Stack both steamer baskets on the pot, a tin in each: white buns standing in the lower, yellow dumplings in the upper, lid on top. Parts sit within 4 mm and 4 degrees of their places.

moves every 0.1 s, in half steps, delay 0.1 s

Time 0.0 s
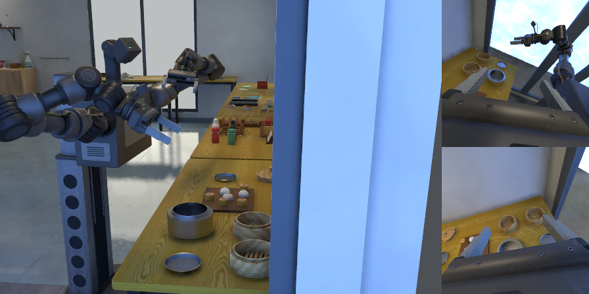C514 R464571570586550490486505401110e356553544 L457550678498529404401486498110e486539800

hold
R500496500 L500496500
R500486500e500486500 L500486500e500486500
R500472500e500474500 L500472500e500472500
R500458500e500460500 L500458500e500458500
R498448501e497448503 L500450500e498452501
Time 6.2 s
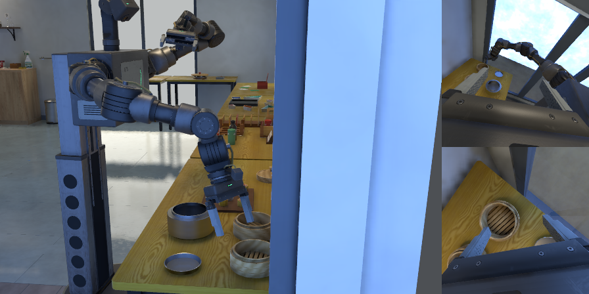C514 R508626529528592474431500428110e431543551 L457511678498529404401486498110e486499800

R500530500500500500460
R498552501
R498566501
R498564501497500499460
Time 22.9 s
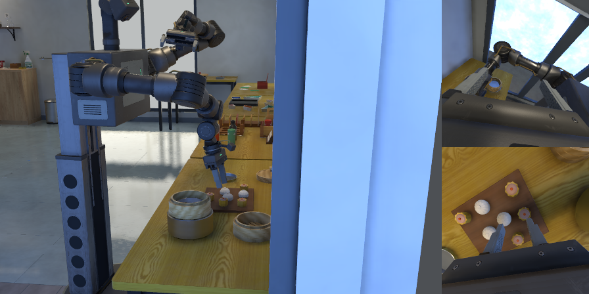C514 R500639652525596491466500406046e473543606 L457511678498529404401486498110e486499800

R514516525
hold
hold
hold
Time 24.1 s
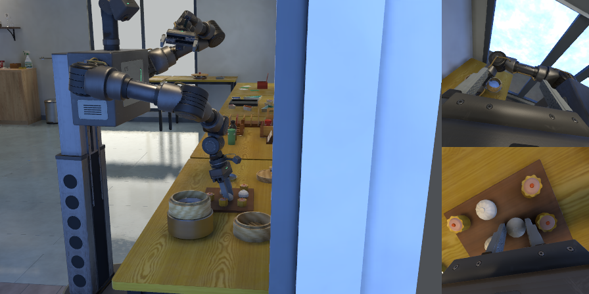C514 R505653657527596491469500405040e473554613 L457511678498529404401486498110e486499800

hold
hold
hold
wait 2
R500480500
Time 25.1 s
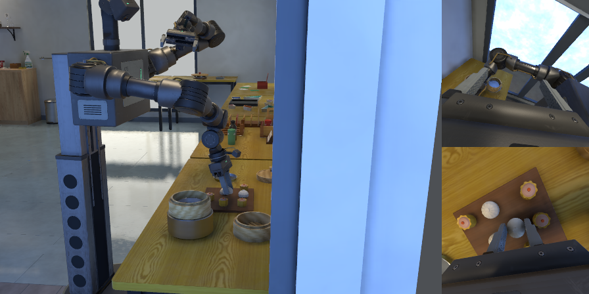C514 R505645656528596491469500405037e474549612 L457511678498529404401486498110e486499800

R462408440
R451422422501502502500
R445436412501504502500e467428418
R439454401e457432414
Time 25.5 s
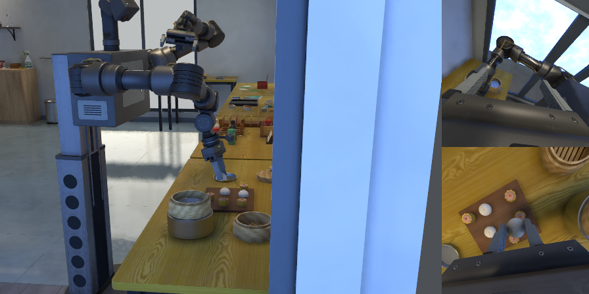C514 R497628644528596491468500405037e471535600 L457511678498529404401486498110e486499800

R436468398498504501500
R432480395
R436484398500504500500
R434492394501504502500
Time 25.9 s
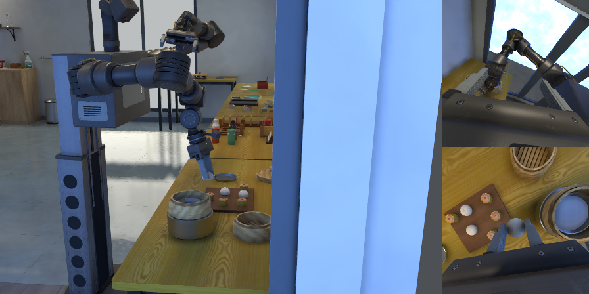C514 R486622625528595490466500406037e462525583 L457511679498529404401486498110e486500800

R435498396501504502500
R436502400498504501500
R440502409500504500500
R453502428
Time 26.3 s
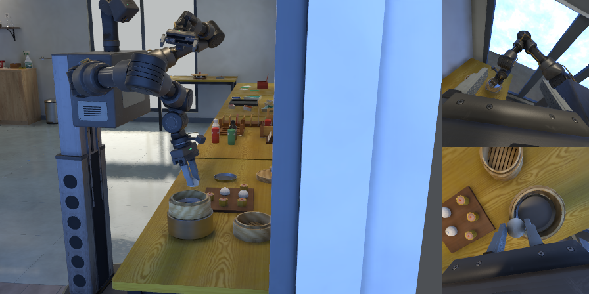C514 R473621606527596489463500407037e446526563 L457511678498529404401486498110e486500800

R468502450500502500500
R484502474
hold
hold
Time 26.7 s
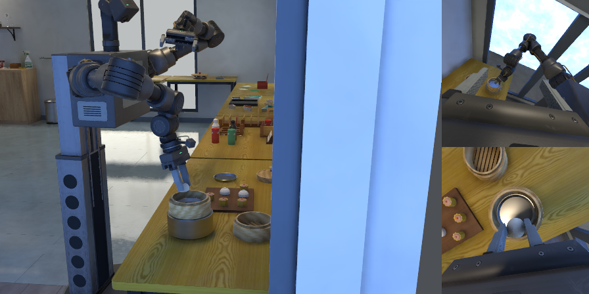C514 R468622597527596489462501407037e433528553 L457511678498529404401486498110e486500800

hold
hold
R497510499
R497520499498500501500
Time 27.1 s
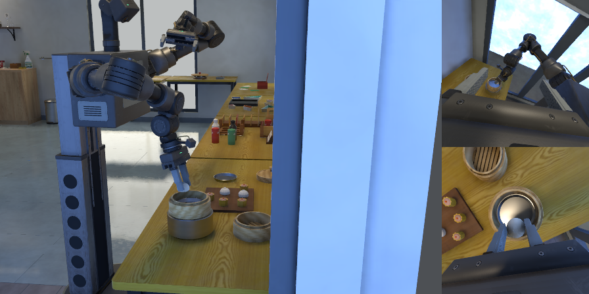C514 R468622597527596489462500408037e433528553 L457511678498529404401486498110e486500800

R497534499
R500540500
R500544500
R500542500
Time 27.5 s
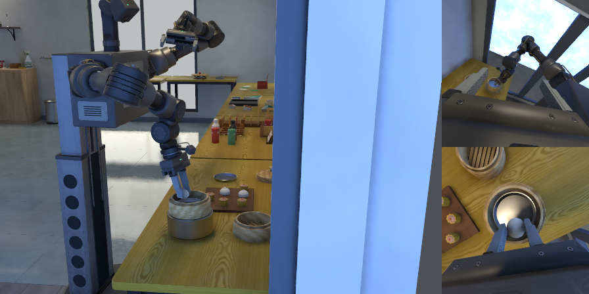C514 R467628597527596488462499408037e434532553 L457511678498529404401486498110e486500800

R500534500
R500526500
hold
R500504500500500500506
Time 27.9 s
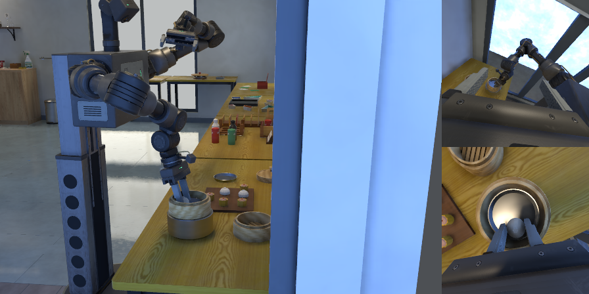C514 R467635596527596488462499408037e434538553 L457511678498529404401486498110e486500800

hold
hold
hold
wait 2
R498482501
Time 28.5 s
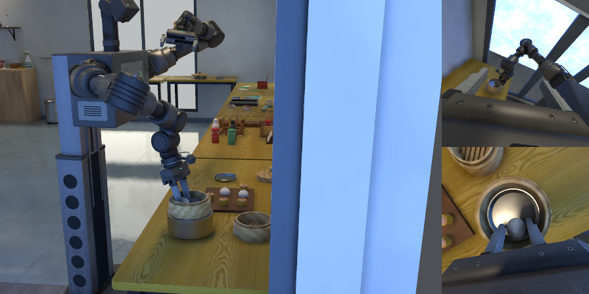C514 R467635596527596488462499408043e434538553 L457511678498529404401486498110e486500800

R500460504
R506434517500496500500
R513422534500490500500e525434520
R528430562500478500500
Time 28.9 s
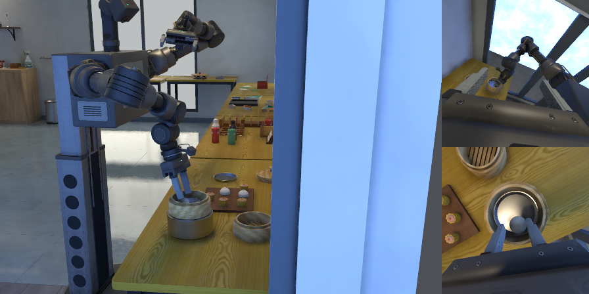C514 R468627598527596489463500407043e435534553 L457511678498529404401486498110e486500800

R537452586499470498503
R544484605499464498500
R545504607499464498500
R547522606502462499500e574520577
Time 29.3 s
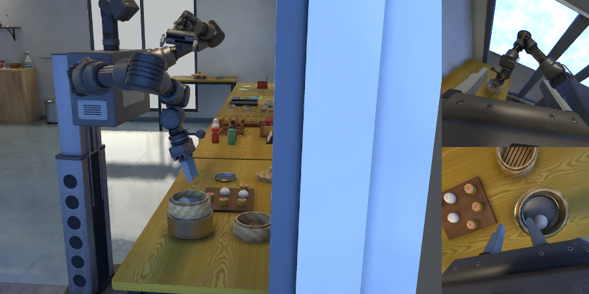C514 R475619615530595494482499402046e446525563 L457511678498529404401486498110e486499800

R544532605501464497500
R544540605501464497500
R542542604501464497500
R541546602501464497500
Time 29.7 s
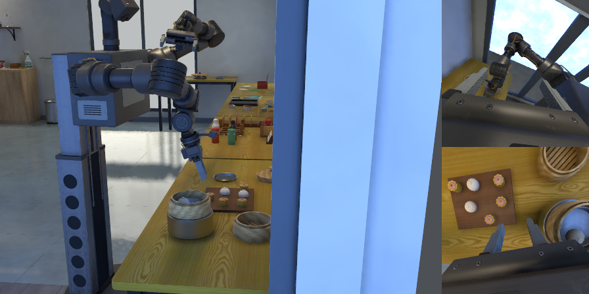C514 R484625635531595502506500400046e459530578 L457511678498529404401486498110e486499800

R542548600501466497500e541546568
R542550600501466497500
R541550598501466497500
R537548593501468497500
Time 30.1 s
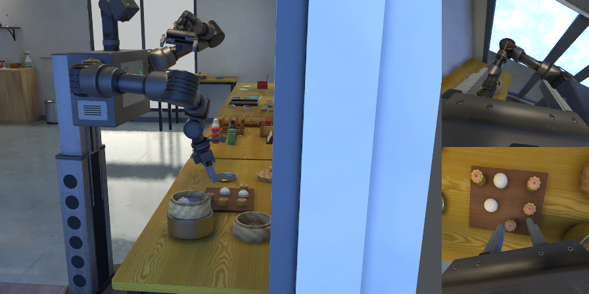C514 R491634654531595509529500404046e468539592 L457511678498529404401486498110e486499800

R534544583501470497500
R526536567502476499500
R518526547502484499500
R509514524502492499500
